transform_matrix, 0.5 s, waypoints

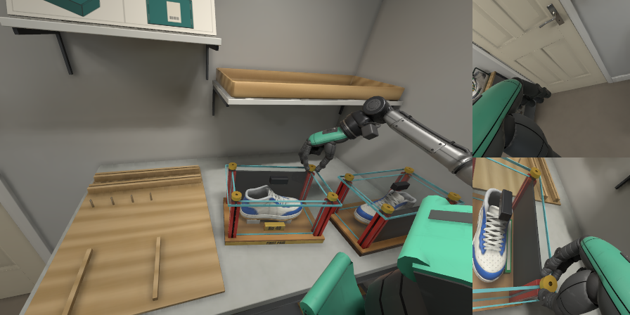R 328 -596 175, -2 0 -100, 92 39 -2, 16, tips 16 32 124, 24 61 126, 6 65 125, -10 40 64, -21 39 57. L 442 427 422, 0 0 -100, -100 0 0, 96, tips 15 12 123, 21 -106 124, 4 -106 125, -13 -107 122, -28 -104 102. Base. Head -42 26. Camera 126 -61 494, 61 -60 -52, -66 -75 9
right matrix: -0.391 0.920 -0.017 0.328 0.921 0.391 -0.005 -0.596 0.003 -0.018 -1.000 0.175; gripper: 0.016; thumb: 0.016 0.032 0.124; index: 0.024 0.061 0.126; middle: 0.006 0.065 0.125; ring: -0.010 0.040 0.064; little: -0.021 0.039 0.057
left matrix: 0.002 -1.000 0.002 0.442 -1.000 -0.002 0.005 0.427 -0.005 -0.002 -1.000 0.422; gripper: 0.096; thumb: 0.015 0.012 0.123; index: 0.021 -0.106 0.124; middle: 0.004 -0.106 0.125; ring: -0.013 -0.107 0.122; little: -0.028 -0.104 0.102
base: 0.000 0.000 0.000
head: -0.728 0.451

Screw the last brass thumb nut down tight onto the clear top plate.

right matrix: 0.631 0.776 -0.005 0.331 0.776 -0.631 -0.005 -0.598 -0.007 -0.001 -1.000 0.175; gripper: 0.001; thumb: 0.016 0.052 0.118; index: 0.022 0.050 0.122; middle: 0.006 0.055 0.121; ring: -0.010 0.040 0.059; little: -0.021 0.039 0.054
left matrix: 0.002 -1.000 -0.001 0.443 -1.000 -0.002 0.005 0.427 -0.005 0.001 -1.000 0.421
